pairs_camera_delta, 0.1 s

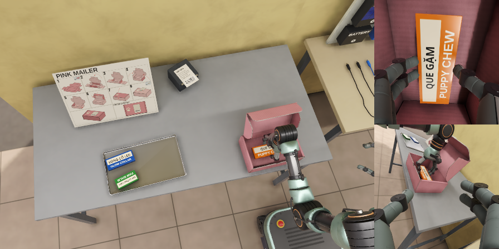R 726 133 1228, -92 -23 31, 18 -97 -16, 72, tips 0 -45 146, 12 44 147, -12 44 147. L 386 116 1406, -2 34 94, 23 92 -33, 51, tips 0 33 145, 12 -34 146, -12 -34 147. Base. Camera 2185, 1 -38 -93

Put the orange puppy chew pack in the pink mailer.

R: position x=+0 y=-1 z=+1 grip=+1 thumb thumb_x=+0 thumb_y=+0 thumb_z=+0 index index_x=+0 index_y=+0 index_z=+0 middle middle_x=+0 middle_y=+0 middle_z=+0 | L: position x=+0 y=+7 z=+19 rotation rx=-1.1 ry=+0.5 rz=-0.2 grip=-15 thumb thumb_x=+0 thumb_y=-11 thumb_z=-2 index index_x=+0 index_y=+8 index_z=-1 middle middle_x=+0 middle_y=+8 middle_z=-1 | base forward=+0 left=+0 turn_left=+0.0
